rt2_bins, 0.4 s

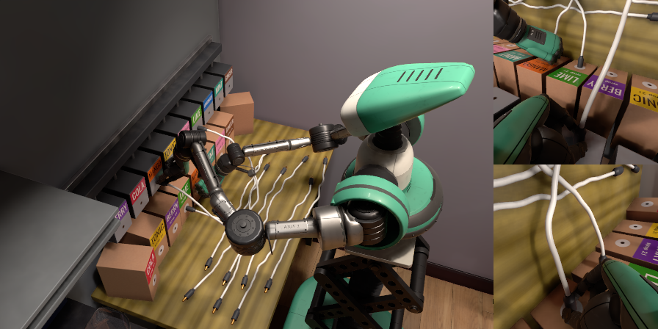R 625 -44 60, 70 -24 -67, -3 93 -37, 3, tips 19 34 123, 17 59 125, 7 46 62, -10 43 56, -23 42 51. L 659 151 272, 70 46 -54, 10 69 72, 1, tips 17 -38 123, 16 -63 126, 7 -46 62, -11 -44 56, -22 -42 51. Base. Camera 46 981 1264, 27 -69 -68, -93 -36 0

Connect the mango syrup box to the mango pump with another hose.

0 127 128 127 157 128 127 255 129 129 127 128 128 128 128 128 128 128 128 128 128 128 128 121 126 128 119 128 128 255 128 128 128 128 128 128 128 128 128 128 128 128 128 128 128 128 128 128
